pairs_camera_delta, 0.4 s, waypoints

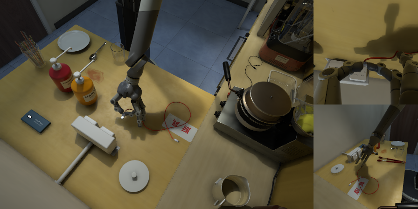R -160 46 930, -27 84 47, 93 35 -9, 8, tips 0 -18 158, 30 94 176, 0 13 160, -30 95 176. Camera 902, 6 -50 -87

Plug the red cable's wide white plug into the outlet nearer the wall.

position x=-20 y=+23 z=-11 rotation rx=-1.5 ry=+4.0 rz=+12.7 grip=-8 thumb thumb_x=+0 thumb_y=+11 thumb_z=-7 index index_x=+0 index_y=+0 index_z=+0 middle middle_x=+0 middle_y=-17 middle_z=-10 ring ring_x=+0 ring_y=-1 ring_z=+0
